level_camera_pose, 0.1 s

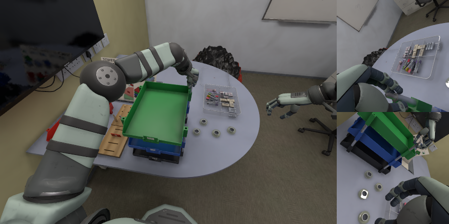R 436 400 340, 1 100 0, -83 1 56, 31, tips 13 17 104, 20 61 105, 5 61 105, -9 34 55. L 114 394 525, 3 100 2, -67 3 -74, 13, tips 12 -26 104, 19 -50 105, 4 -53 104, -8 -36 47. Base. Camera 706, 0 75 66, 100 0 0
R609600335501600500417501556031t500500500i500500500m500500500r500500500 L528598381503600502433503426013t500500500i500500500m500500500r500500500 B500500500

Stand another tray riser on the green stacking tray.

L528590381503600502433503426035t500511500i500486500m501488501r500502506
